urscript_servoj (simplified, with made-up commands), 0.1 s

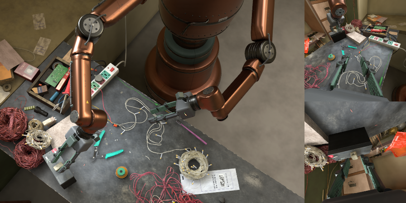R joints 80 75 -88 54 -122 54 -104, 743 -742 129, 38 -66 -65, 87 50 0, 42. L joints 77 5 -45 50 -83 59 -79, 613 -328 179, -8 -83 -55, -90 30 -32, 42. Torso joints 305. Camera 1213 -481 1686, -40 9 -91, 17 99 3
right: servoj([1.4037, 1.3147, -1.5327, 0.9397, -2.1257, 0.9377, -1.8216])
right: rq_move(178)
left: servoj([1.3416, 0.0903, -0.7923, 0.8740, -1.4506, 1.0315, -1.3801])
left: rq_move(178)
set_torso([0.305])

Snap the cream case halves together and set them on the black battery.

right: servoj([1.4298, 1.3423, -1.5316, 0.9887, -2.1304, 0.9726, -1.8163])
